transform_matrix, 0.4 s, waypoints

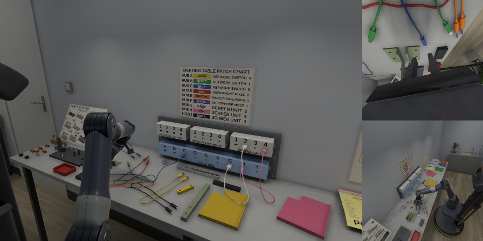R 486 342 93, -14 51 -85, -96 -28 -1, 30. Base. Camera -263 -494 640, 85 44 -29, 46 -89 -1
matrix: 0.241 -0.960 -0.140 0.486 -0.814 -0.279 0.509 0.342 -0.528 -0.009 -0.849 0.093; gripper: 0.030
base: 0.000 0.000 0.000

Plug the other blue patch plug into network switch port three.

matrix: 0.316 -0.930 -0.187 0.472 -0.789 -0.367 0.493 0.358 -0.527 -0.008 -0.850 0.069
